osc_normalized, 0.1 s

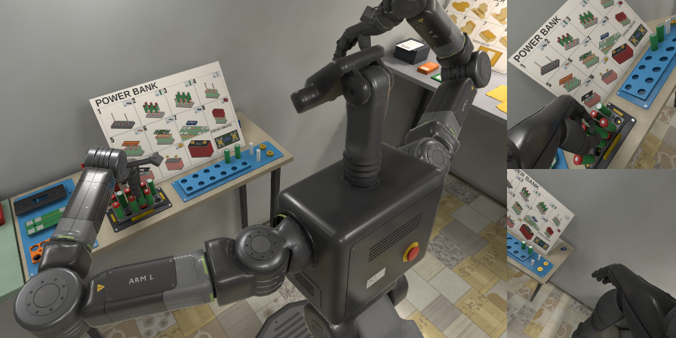R 360 -298 339, 0 0 -100, 100 0 0, 96, tips 15 -12 123, 21 106 124, 4 106 125, -13 107 122, -28 104 102. L 510 320 87, 1 0 -100, -93 38 -1, 5, tips 16 -32 124, 16 -60 125, 6 -45 63, -10 -43 56, -22 -41 51. Base. Camera -220 412 761, 62 -40 -67, -56 -83 -2

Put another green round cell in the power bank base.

[0.000, 0.000, 0.000, 0.000, 0.000, 0.000, -1.00, 0.000, 0.000, 0.000, 0.000, 0.000, 0.000, 0.000, 0.000, 0.000, 0.000, 0.000, 0.000, 0.000, 0.000, 0.000, 0.002, 0.000, -0.014, 0.000, 0.000, 0.000, 1.00, 0.000, 0.000, 0.000, 0.000, 0.000, 0.000, 0.000, 0.000, 0.000, 0.000, 0.000, 0.000, 0.000, 0.000, 0.000, 0.000, 0.000, 0.000]
